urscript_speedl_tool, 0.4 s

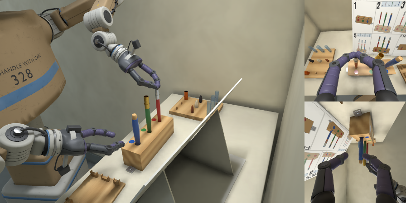R -131 371 496, 75 41 53, -58 0 82, 36, tips 0 -26 146, 0 26 147. L -10 302 684, 71 57 -41, -50 0 -86, 0, tips 0 7 146, 0 -4 145. Base. Camera 509, -3 47 88, 100 7 0

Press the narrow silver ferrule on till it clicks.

speedl(in_tool([0.000, -0.001, 0.001, 0.00, 0.00, 0.00]), a=5) # right
rq_move(183) # right
set_thumb([0.000, 0.000, 0.000]) # right
set_index([0.000, 0.000, 0.000]) # right
speedl(in_tool([-0.006, 0.000, 0.007, 0.00, 0.00, 0.00]), a=5) # left
rq_move(255) # left
set_thumb([0.000, -0.008, -0.004]) # left
set_index([0.000, 0.010, -0.007]) # left
set_base([0.000, 0.000, 0.000])
